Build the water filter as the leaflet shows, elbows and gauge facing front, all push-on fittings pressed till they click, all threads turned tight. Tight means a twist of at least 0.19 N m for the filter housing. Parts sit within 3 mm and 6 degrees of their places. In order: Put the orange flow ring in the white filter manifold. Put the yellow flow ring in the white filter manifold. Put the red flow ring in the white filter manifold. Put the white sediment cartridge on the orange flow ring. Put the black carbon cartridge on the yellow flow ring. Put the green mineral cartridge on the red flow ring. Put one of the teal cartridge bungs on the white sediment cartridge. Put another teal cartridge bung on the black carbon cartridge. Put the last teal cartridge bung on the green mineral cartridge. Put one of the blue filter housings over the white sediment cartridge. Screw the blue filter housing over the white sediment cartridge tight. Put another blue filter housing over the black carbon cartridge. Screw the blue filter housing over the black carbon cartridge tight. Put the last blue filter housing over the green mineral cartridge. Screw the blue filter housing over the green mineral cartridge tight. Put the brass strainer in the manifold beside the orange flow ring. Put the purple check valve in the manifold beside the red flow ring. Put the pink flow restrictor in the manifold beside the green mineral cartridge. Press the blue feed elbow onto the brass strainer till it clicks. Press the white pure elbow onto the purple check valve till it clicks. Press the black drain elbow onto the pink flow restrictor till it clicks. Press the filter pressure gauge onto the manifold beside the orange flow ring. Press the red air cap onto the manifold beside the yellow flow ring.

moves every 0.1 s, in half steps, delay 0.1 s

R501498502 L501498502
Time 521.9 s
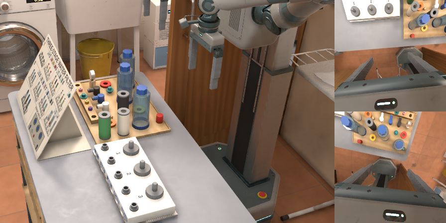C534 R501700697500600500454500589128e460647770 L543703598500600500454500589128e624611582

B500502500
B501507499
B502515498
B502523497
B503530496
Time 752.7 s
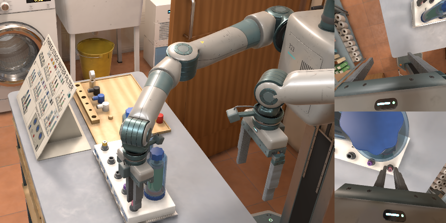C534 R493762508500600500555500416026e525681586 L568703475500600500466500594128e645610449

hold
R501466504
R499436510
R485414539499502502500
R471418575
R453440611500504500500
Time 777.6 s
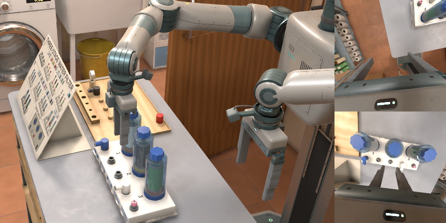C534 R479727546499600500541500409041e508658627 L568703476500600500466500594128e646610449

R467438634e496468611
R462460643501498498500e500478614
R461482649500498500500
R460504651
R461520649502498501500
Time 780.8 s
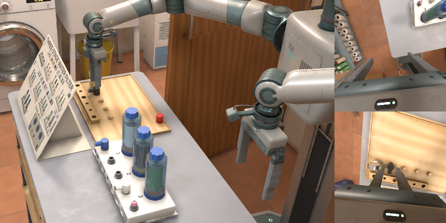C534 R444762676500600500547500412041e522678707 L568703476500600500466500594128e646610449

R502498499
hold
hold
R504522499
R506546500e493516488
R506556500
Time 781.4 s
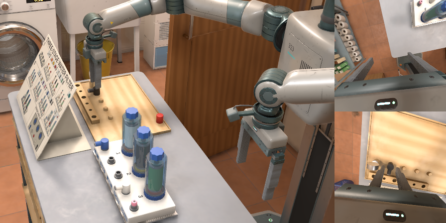C534 R444766676500600500547500412041e522679706 L568703476500600500466500594128e646610449

R504548501
R502528501
hold
hold
R504496499500500500460
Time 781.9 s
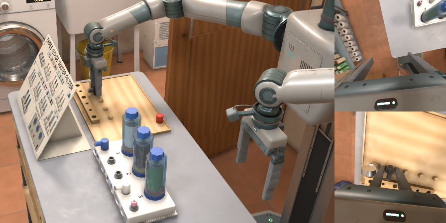C534 R445772676500600500547500412041e522681705 L568703476500600500466500594128e645610449

hold
hold
hold
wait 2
R502468501
R501434496
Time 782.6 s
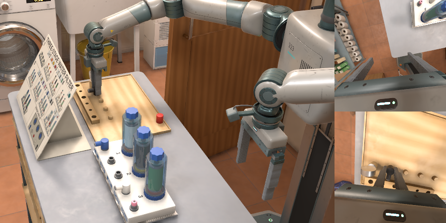C534 R445772676500600500547500412027e522681706 L568703476500600500466500594128e645610449

R503398482
R508386463
R514408421
R519444381
R524474355e466486437
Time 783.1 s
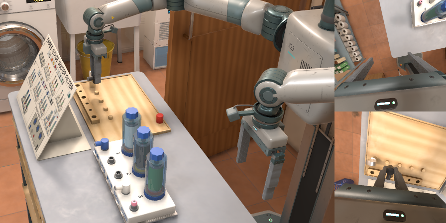C534 R446753667500600500547500412027e521673704 L568703476500600500466500594128e645610449

R524486347e462488429
R526488347e461490423
R528490346
R530492346
R532492347
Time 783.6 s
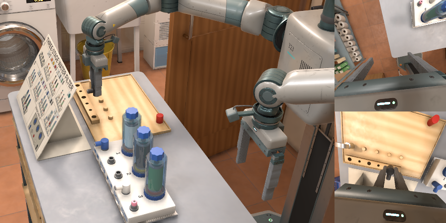C534 R451750633500600500547500412027e512671688 L568703476500600500466500594128e646610449

R533492349
R535492350
R537492351
R541494352e479496388
R543496352e483494381
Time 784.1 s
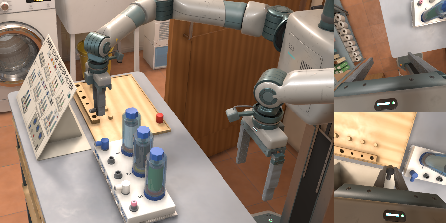C534 R458749600500600500547500412027e506670666 L568703476500600500466500594128e646610449

R547498353
R549500354
R551500354
R555502355
R558504358
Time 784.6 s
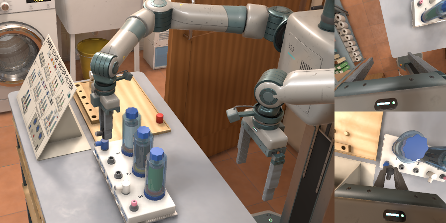C534 R467749570500600501547500412027e505670645 L568703475500600500466500594128e646610449

R560504359
R562504359
R564502360
R563502362
R565502362
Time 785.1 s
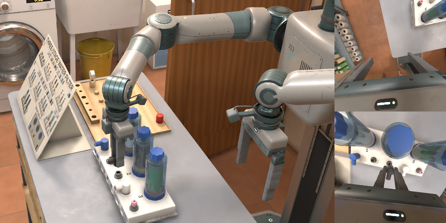C534 R481750534501600501547500412027e512673611 L568703475500600500466500594128e646610449

R564506368
R556516389
R542526416
R525522453
hold
